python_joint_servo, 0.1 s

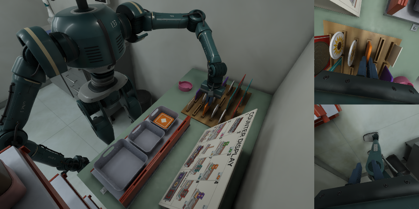R joints 17 51 -104 67 -28 12 -139, 114 -315 565, -7 41 -91, -100 2 8, 30. L joints 90 49 -114 85 -88 65 -49, 501 307 910, 0 0 -100, -100 -9 0, 5. Torso joints 478. Base. Camera 715 -307 1509, -50 50 -71, 73 68 -3
right.servo_j([0.293, 0.885, -1.815, 1.161, -0.494, 0.203, -2.421])
right.gripper.move(0.030)
left.servo_j([1.563, 0.854, -1.998, 1.487, -1.541, 1.138, -0.851])
left.gripper.move(0.005)
torso.move(0.478)
base.move(0.000, 0.000, 0.000)

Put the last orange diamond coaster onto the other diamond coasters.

left.servo_j([1.627, 0.886, -1.972, 1.544, -1.513, 1.210, -0.805])
left.gripper.move(0.000)
